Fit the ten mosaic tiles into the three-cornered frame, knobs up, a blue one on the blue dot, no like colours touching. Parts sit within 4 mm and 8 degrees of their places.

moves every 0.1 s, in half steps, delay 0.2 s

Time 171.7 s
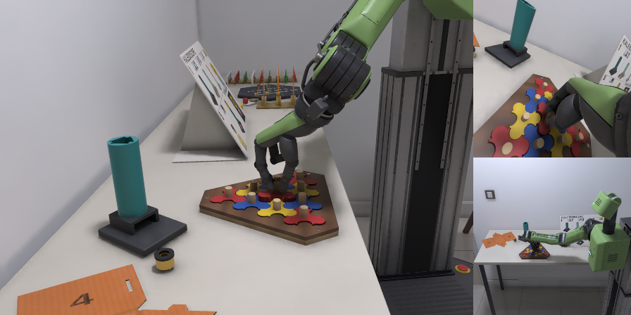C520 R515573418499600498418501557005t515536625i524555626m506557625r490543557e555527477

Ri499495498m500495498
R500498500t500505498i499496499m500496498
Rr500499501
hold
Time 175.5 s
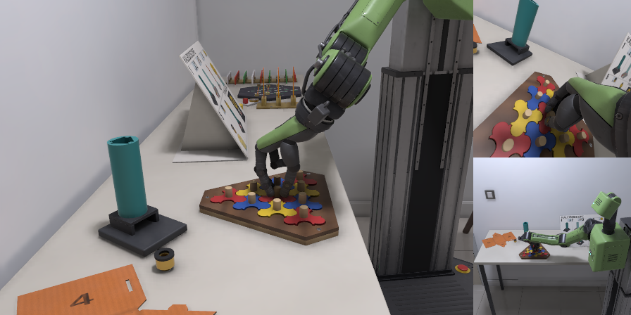C520 R516575418500600498417501555009t515534625i524557626m506560625r490542558e556528477

R500498500t500498500i500505500m500501500
R500488500500502500500t500495500i500511499m500504500r500499504
R500474498i499508500r500499505
R500462498502498502500i499503500r500499506
R500456500502488504500t500497500i500501500m500503500
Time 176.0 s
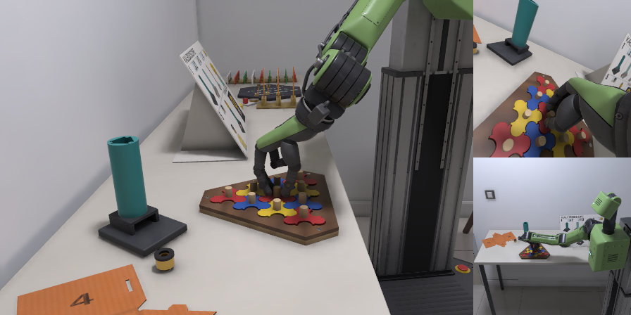C520 R516574418500600498417501555017t515531625i524563626m506563625r490542559e556527477

R500456502502478506500t500489500i500509500m500511500r500500503
R500456502504470506500t500489500m500511500
R502452500505466508500
R504448500505466510500
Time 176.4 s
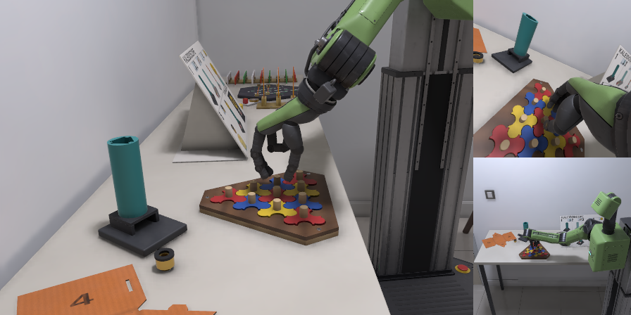C520 R516566418498600499413499549029t515525625i524569626m506569625r490541565e553526478

R504442500505466510500
R502438500505468512500
R502438500505470512500
R502444500503476510500
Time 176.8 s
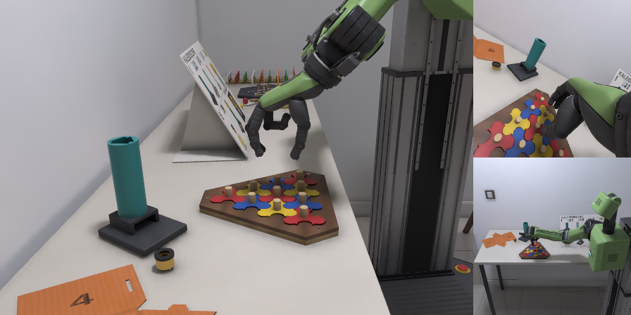C520 R516555418492600501404492526045t515517625i524577626m507577625r490541566e549525483

R502462498503484508500
R500478500500490504500
R500490500500496502500
R500496500
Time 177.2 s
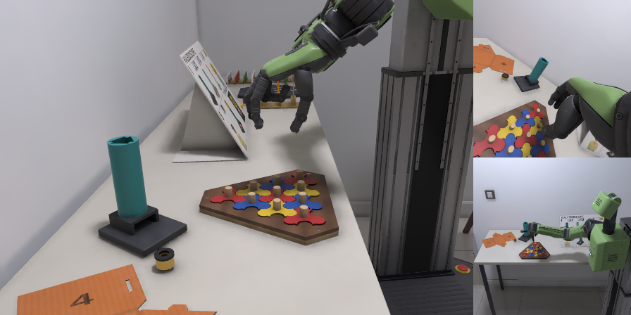C520 R516544418484599501402484509045t515517625i524577626m507577625r490541566e544522486

hold
hold
hold
hold
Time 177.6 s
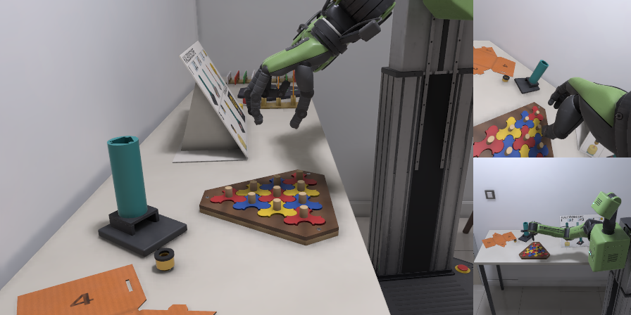C520 R516543418483599501402483507045t515517625i524577626m507577625r490541566e544521486

hold
hold
hold
hold
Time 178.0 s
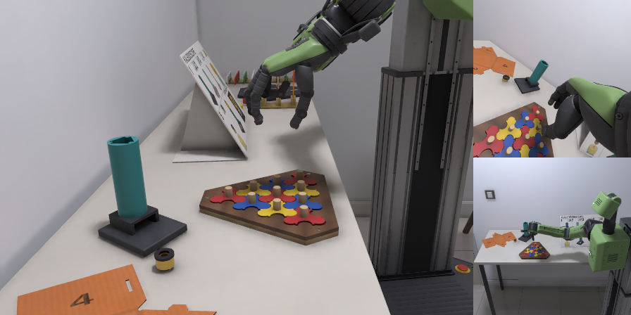C520 R516543418483599501402483507045t515517625i524577626m507577625r490541566e544521486

hold
hold
hold
hold
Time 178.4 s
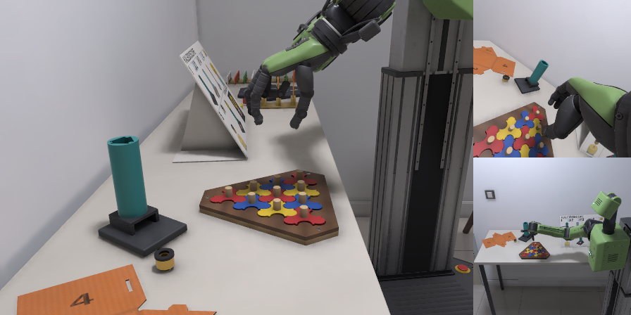C520 R516543418483599501402483507045t515517625i524577626m507577625r490541566e544521486

done
